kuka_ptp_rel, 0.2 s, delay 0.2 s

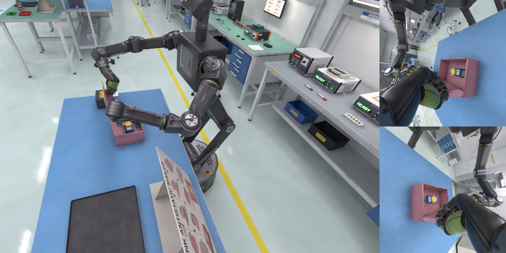R joints 71 39 -67 80 113 -76 -106, 521 -111 182, 35 31 -88, -67 74 -1, 0, tips 16 35 124, 25 46 124, 4 51 124, -13 54 121, -27 57 109. L joints 63 41 -52 78 108 -87 -110, 526 173 186, 36 -31 -88, 65 76 1, 0, tips 16 -36 123, 20 -48 123, 2 -50 125, -12 -54 120, -27 -60 109. Torso joints 451. Base. Camera 562 959 855, -36 -65 -67, -91 42 8

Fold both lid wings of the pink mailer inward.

R: PTP_REL {A1 0.57, A2 2.24, A3 -2.45, A4 5.83, A5 -4.42, A6 7.55, A7 10.89}
L: PTP_REL {A1 -1.75, A2 2.37, A3 -0.01, A4 6.46, A5 -4.07, A6 6.82, A7 10.44}
L: SET_thumb({thumb_x -1.6, thumb_y 4.3, thumb_z 2.2})
L: SET_index({index_x 0.1, index_y -1.7, index_z 1.4})
